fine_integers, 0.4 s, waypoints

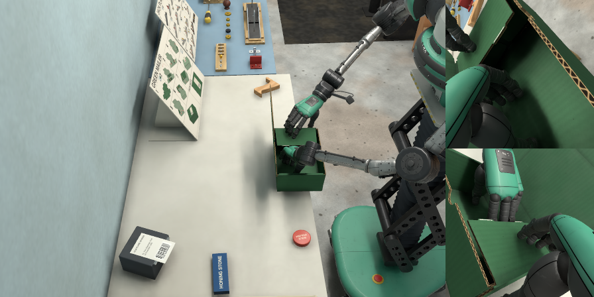R 415 -107 878, 29 17 -94, 69 65 33, 85, tips 15 -3 125, 22 96 126, 4 97 125, -12 98 121, -28 97 106. L 461 32 818, 27 -2 -96, 3 100 -2, 59, tips 13 -11 124, 20 -83 124, 4 -87 125, -12 -87 122, -28 -89 109. Base. Camera 661 1236 2085, 2 -72 -69, -100 0 -4
41510,-10709,87778,11687,26717,4075,8456,1510,-269,12460,2211,9638,12603,366,9735,12527,-1245,9763,12121,-2761,9673,10625,46094,3197,81773,432,28628,-299,5867,1288,-1120,12448,2039,-8322,12440,363,-8653,12519,-1210,-8684,12158,-2780,-8937,10901,0,0,0

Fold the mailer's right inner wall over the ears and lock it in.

42110,-10709,87578,10548,26958,3604,7826,1510,181,12460,2104,9301,12539,405,9167,12525,-1245,9113,12121,-2762,9123,10825,46079,3684,80169,439,28664,-107,6323,1485,-811,12487,2083,-8564,12544,367,-8634,12523,-1207,-8637,12176,-2771,-8969,10883,-6,-28,3
